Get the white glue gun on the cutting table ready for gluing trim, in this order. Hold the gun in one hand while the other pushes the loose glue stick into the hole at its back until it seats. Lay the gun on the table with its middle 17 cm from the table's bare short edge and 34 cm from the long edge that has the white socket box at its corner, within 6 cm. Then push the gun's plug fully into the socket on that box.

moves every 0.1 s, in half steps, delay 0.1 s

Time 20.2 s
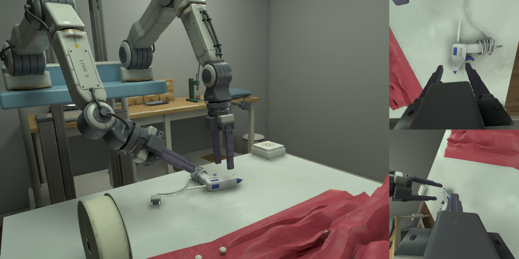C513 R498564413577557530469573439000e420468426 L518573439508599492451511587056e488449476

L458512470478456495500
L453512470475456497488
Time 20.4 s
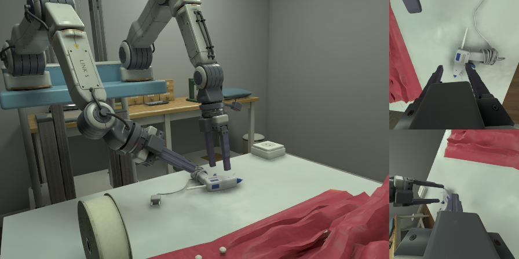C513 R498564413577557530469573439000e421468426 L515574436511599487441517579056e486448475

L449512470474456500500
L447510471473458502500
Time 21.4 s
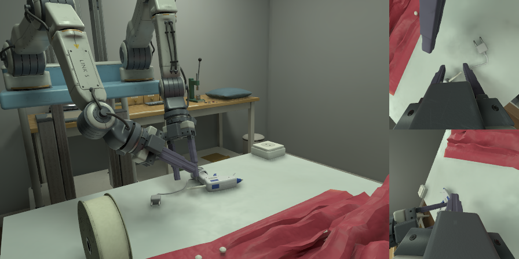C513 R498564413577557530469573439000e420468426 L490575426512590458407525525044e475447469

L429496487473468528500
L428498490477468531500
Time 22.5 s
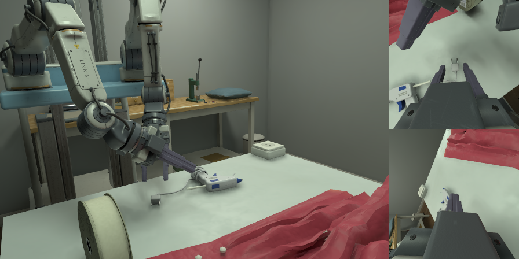C513 R498564413577557530469573439000e421468426 L472575424503582443400500496044e469450465

L500526496
L500544493500494500500
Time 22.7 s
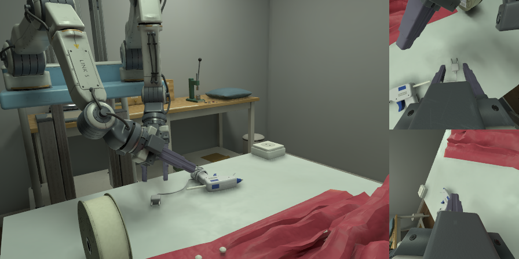C513 R498564413577557530469573439000e420468426 L472576424503582443400500495035e469451464

L501554490500494500500
L500554493501494502500
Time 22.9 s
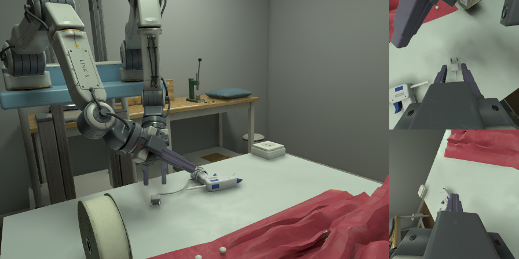C513 R498564413577557530469573439000e420468426 L472580423504582443400500494035e469455462

L499548494
L501534497
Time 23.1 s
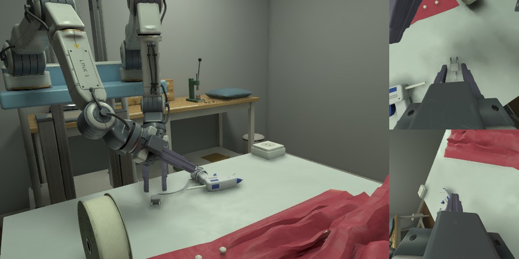C513 R498564413577557530469573439000e421468426 L472584422504582443400500493035e469459460

L499524498
hold
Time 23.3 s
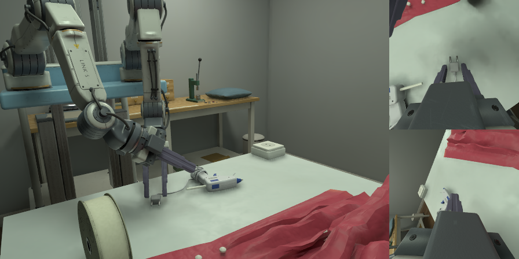C513 R498564413577557530469573439000e421468426 L472587422504582443400500492035e469462459

L500506500
hold
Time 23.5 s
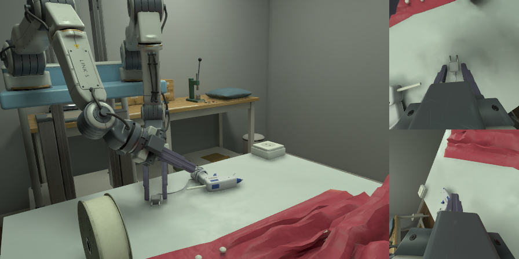C513 R498564413577557530469573439000e421468426 L472588422504582443400500492035e469463458

hold
L500500500500500500465
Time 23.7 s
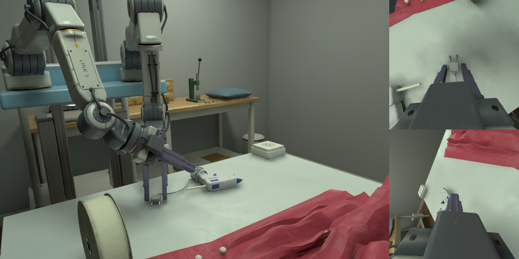C513 R498564413577557530469573439000e421468426 L472588422504582443400500492035e469463458

hold
hold
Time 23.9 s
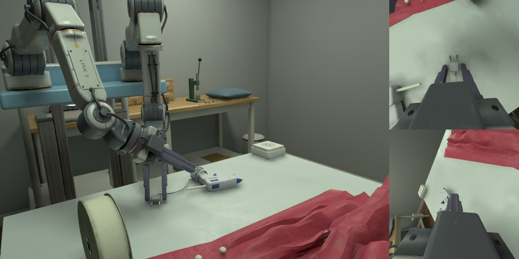C513 R498564413577557530469573439000e420468426 L472588422504582443400500492025e469463458

hold
L500494500
L500484500
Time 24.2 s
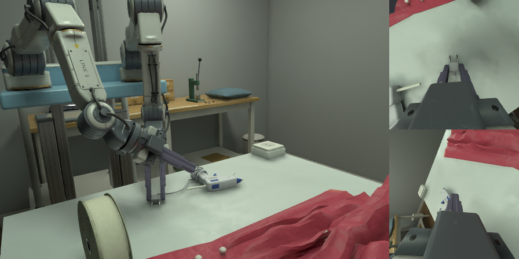C513 R498564413577557530469573439000e421468426 L472588422504582443400500492025e469463458

R502500503501498502500 L499470503
R505500509499498503500 L498452508502502499500
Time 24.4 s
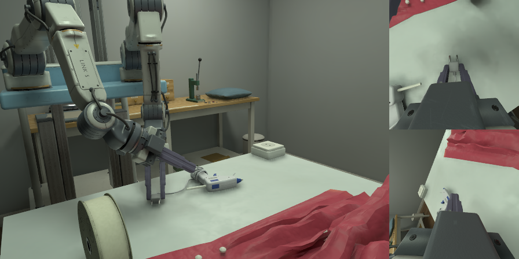C513 R498564413576557530469573439000e421468426 L472586422504582443400500492025e469461459

R510502517499498506500 L495446522509508499500
R518504529498498508500 L492446540517516497500
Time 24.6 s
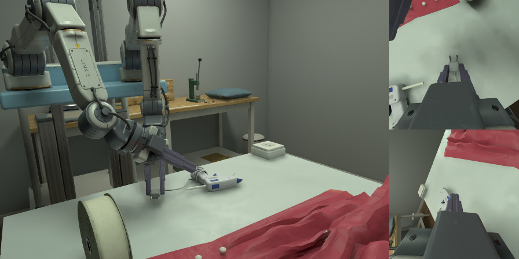C513 R499564414576558530469573438000e421468426 L472583423504582444400500493025e469459460

R524506539497496511500 L493456561526524496500
R530506545498496513500 L493466577530530496500
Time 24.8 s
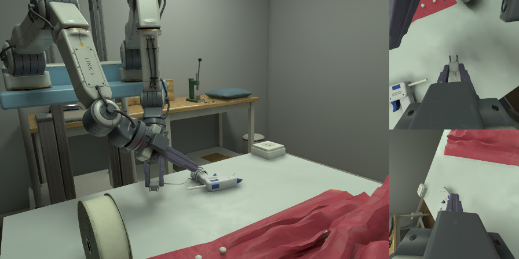C513 R501565417574560531467571438000e423467428 L471578427502586449400501499025e469450464

R531506547498496513500 L495474588535532495500
R531506547499496514500 L497482594536534494500
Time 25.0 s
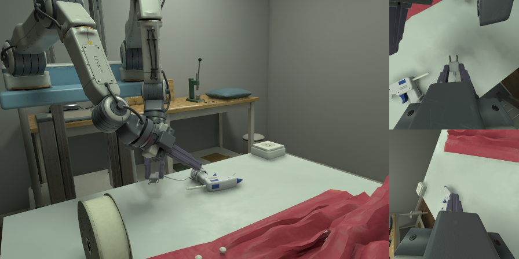C513 R503565421571563531466570437000e425466431 L471576434499590457400502508025e469445468

R529508548499496514500 L502488595535534492500
R530508549498494515500 L508492596535536492500
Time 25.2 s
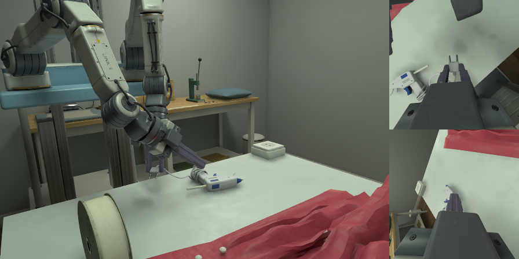C513 R506566425568566532464568437000e427466434 L471575442497594467402503518025e470442471

R530508549497494514500 L510496597534534491500
R532506548497496514500 L515500597534534491500
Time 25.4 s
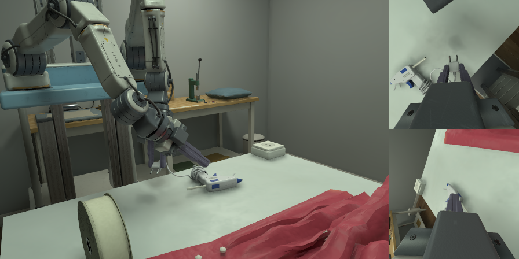C513 R508567429565569533462566435000e429466437 L471574450496597476404503528025e471439473

R529506548498496513500 L519504596535534492500
R529506548498496513500 L524506596535536492500
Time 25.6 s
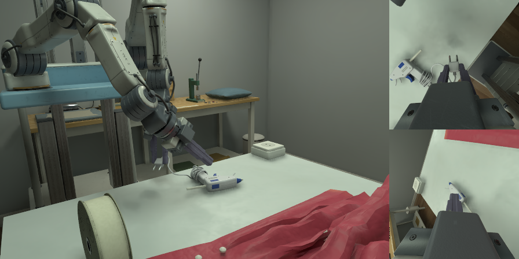C513 R511567433562572533460564434000e432466439 L473574458497599486407502537025e471438474

R528510546498496513500 L530508594535536492500
R527514540497496511500 L534510594535536492500
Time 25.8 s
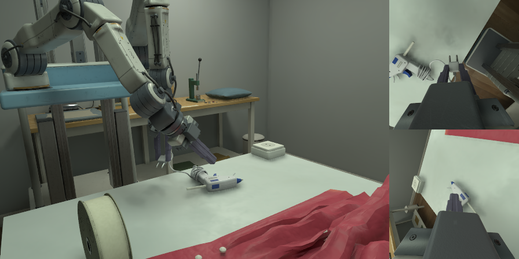C513 R513568437558574533459562434000e433467442 L475575465498600496412500547025e473438475

R522518531498498508500 L539510594536534494500
R518524522499498506500 L544510590536534494500
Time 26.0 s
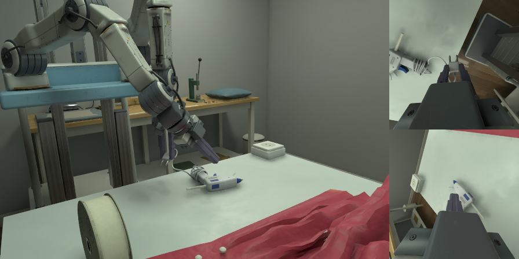C513 R515569439556576533458561433000e435468444 L478576473500600506417497555025e475439475

R512528516 L550508589536532494500
R511532510 L554504584535532492500
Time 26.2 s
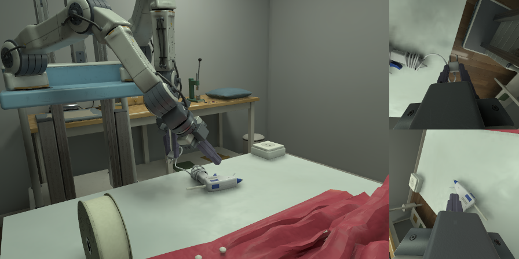C513 R516571441555577533457560433000e436470445 L482577480502599516422492562025e477441475

R508528505 L554502572531528493500
R507522503 L544500555524522493500
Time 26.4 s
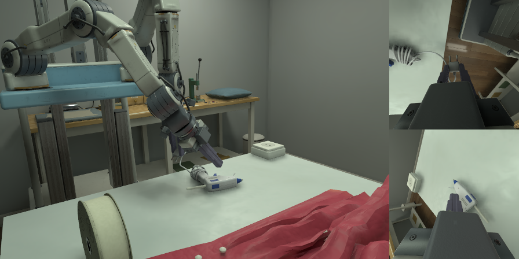C513 R517574442555577533457560433000e437472445 L486577487506597525427487568025e480442475

R504514502 L531498535516514495500
L517498520
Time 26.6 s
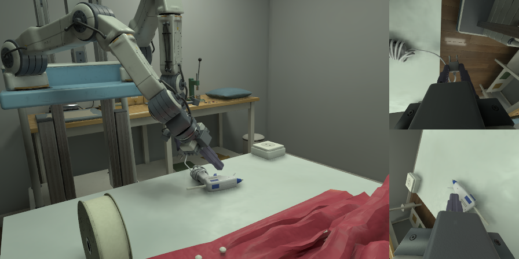C513 R517575442555577533457560433000e437473445 L489577490508595529430485570025e481443475

L507498507503502498500
hold
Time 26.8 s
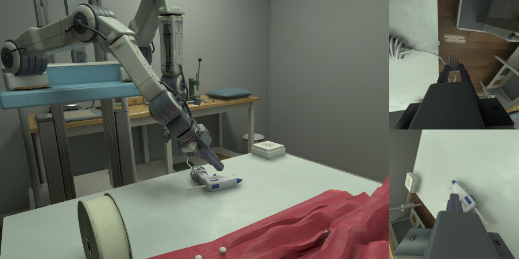C513 R518576442555577533457560432000e438474445 L490577491510595531431484571025e482443476

hold
hold
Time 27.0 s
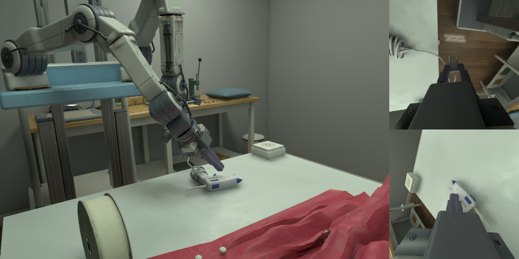C513 R518576442555577533457560432000e438474445 L490577491510595531431484571025e482443475

R499510498
R499520498 L501500502502500499500
R499530498 L510500508503502498500
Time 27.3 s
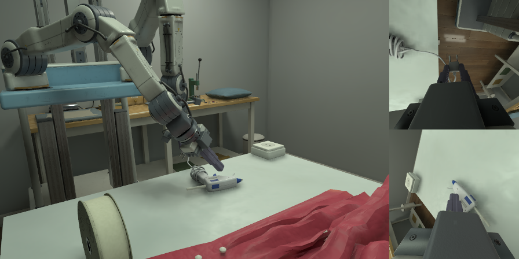C513 R517576442555577533457560432000e438475445 L490577491510595531431484571025e482443475

R499532498 L522498517510506496500
R500528500 L543494532515512493500
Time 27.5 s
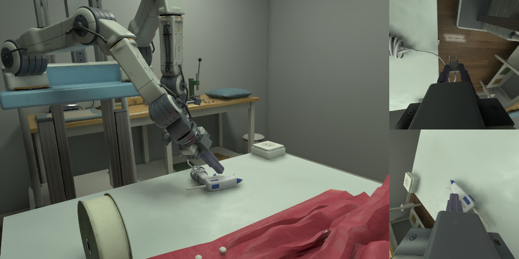C513 R517579442555577533457560432000e438477445 L491577492511594532432484571025e482444475

R502520499 L563490546521518489500
R500514500 L582486553526522484500
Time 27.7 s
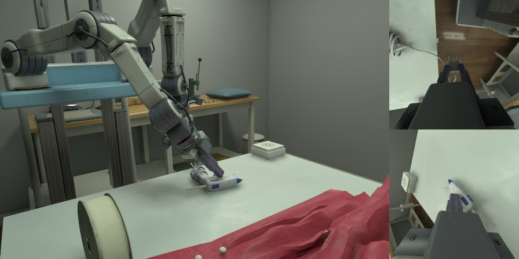C513 R518581442555576533457560433000e438479445 L494576495513593535434482573025e484444476

L594482553526522482500
L602480547527522479500
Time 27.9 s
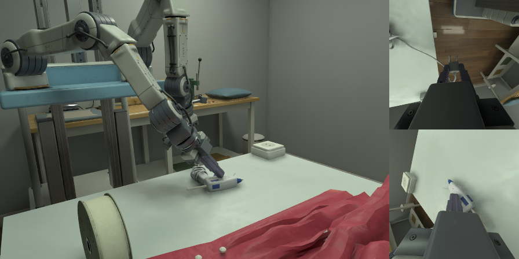C513 R518581442555576534458561433000e438479445 L501575499520589541438479575025e487446477

L605478541523520476500
L608478534520518476500
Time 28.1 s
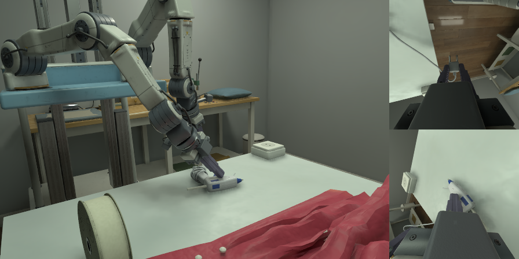C513 R518581442555576534458561433000e438479445 L507574502525586545440478577025e488446478

L608478530518516475500
L609478524513514475500
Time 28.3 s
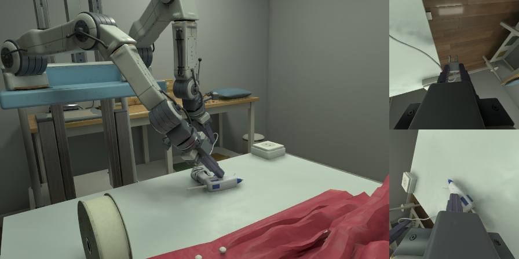C513 R518581442555576534458561433000e438479445 L518572506535580549443477579025e493448480

L610478519510512475500
L611478516507510472500
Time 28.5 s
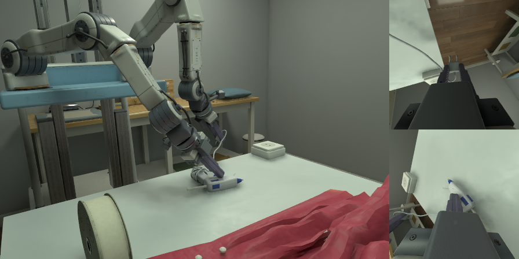C513 R518581442555576534458561433000e438479445 L527570508542576550445477580025e496449482

L612478513505510471500
L611480512503508470500
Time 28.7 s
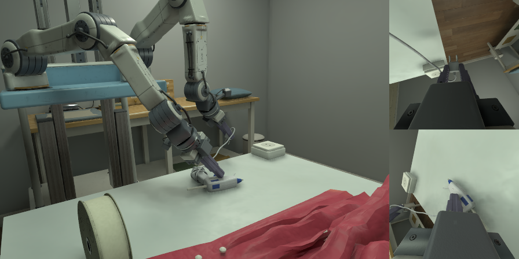C513 R518581442555576534458561433000e438479445 L536569509549571550445480581025e499451484

L611480509499508472500
R496514500499500503500 L611482509497506472500
